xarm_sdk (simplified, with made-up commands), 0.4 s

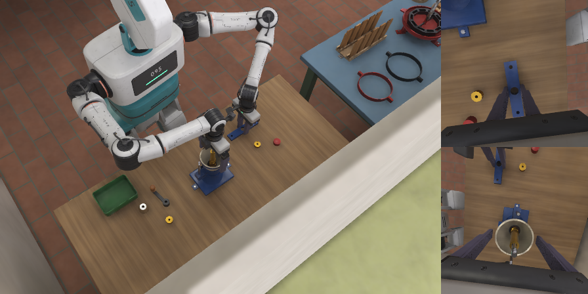R 442 2 174, 0 0 -100, 99 -14 0, 120. L 374 263 14, 0 0 -100, -99 12 0, 32. Base. Camera 942 -532 1546, -32 37 -87, 70 71 4
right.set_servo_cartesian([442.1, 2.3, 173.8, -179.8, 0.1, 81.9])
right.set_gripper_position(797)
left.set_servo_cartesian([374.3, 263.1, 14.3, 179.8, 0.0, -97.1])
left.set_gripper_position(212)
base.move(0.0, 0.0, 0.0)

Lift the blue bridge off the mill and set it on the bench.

right.set_servo_cartesian([442.3, 2.0, 173.6, -179.8, 0.0, 82.0])
right.set_gripper_position(531)
left.set_servo_cartesian([374.2, 262.9, 14.3, 179.8, 0.0, -97.1])
left.set_gripper_position(331)
